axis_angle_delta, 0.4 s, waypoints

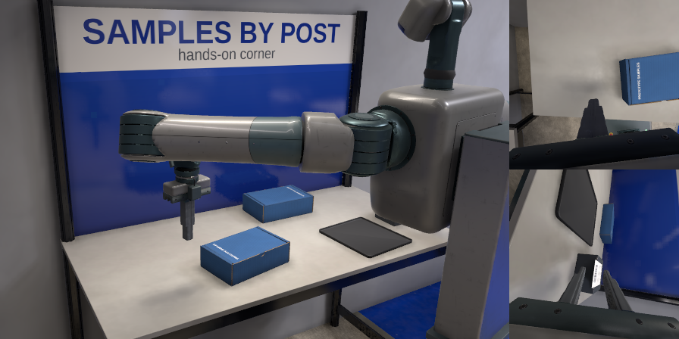R 375 -646 888, 94 19 -28, 29 -6 95, 41. L 589 300 984, 0 0 -100, 1 -100 0, 0. Base. Camera -474 1025 1589, 70 -65 -30, -67 -74 3

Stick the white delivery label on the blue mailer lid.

right position: 0.5 -0.1 0.0; rotation: -0.28 -0.95 -0.16 0.4; gripper: 3.0
left position: 0.0 0.0 0.0; gripper: 0.4
base: 0.0 0.0 0.0
